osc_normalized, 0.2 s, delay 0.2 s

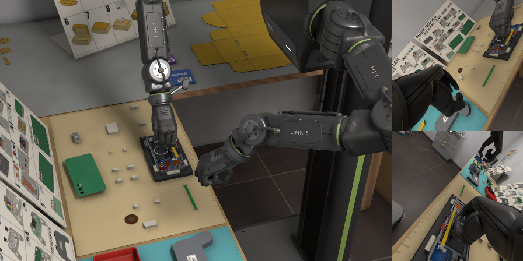R 421 -7 34, 0 0 -100, 8 100 0, 0, tips 13 34 89, 16 41 90, 5 38 53, -8 35 48, -18 35 43. L 397 271 127, 0 0 -100, -92 38 0, 1, tips 14 -29 91, 15 -49 92, 6 -36 62, -8 -34 55, -18 -33 49. Base. Camera 749 1248 1084, -24 -75 -61, -95 31 0

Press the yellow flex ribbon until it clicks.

[0.002, -0.001, 0.001, 0.000, 0.000, 0.000, 1.00, 0.000, 0.000, 0.000, 0.000, 0.000, 0.000, 0.000, 0.000, 0.000, 0.000, 0.000, 0.000, 0.000, 0.000, 0.000, 0.002, 0.000, -0.001, 0.000, 0.000, 0.000, 0.98, 0.000, 0.000, 0.000, 0.000, 0.000, 0.000, 0.000, 0.000, 0.000, 0.000, 0.000, 0.000, 0.000, 0.000, 0.000, 0.000, 0.000, 0.000]
